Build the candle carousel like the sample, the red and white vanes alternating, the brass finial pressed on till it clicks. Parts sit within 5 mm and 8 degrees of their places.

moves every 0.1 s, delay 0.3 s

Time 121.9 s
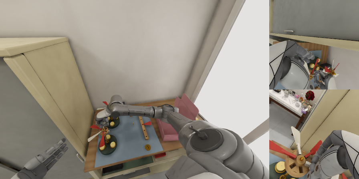C534 R444649351498600496401498490000t518543623i519559624m507549567r488547560e555612346 L420604300542501591550416478104t509510633i525388635m506387635r489387631e399641187

R501499499499500500500t500502499i501498499
R501499500498500499500t500499500i500501500
R501499500497500499500
R500498499t500498500
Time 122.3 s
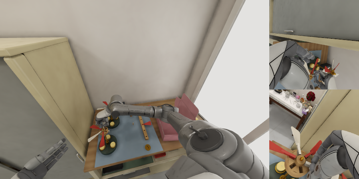C534 R444649351498600496401498489000t518543623i519559624m507549567r488547560e555612346 L420604300542501591550416478104t509510633i525388635m506387635r489387631e399641187

R501492499501500501500t499496500i499503500m500499504r500498504
R503485499503501501500t499494500i499506500m500498507r501498506
R510484503502502500500t499493500i499507500m500499507r501497507
R519489508501504500500m500500503r500499506
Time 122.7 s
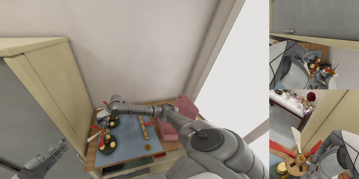C534 R444648351499600493401498489000t518542623i519560624m507549567r488547560e555611346 L420604300542501591550416478104t509510633i525388635m506387635r489387631e399641187

R529499513500510500500m500500502r500499505
R536507516500516499500m500500502
R537511516500518499500
R535513514501519499500m500500502
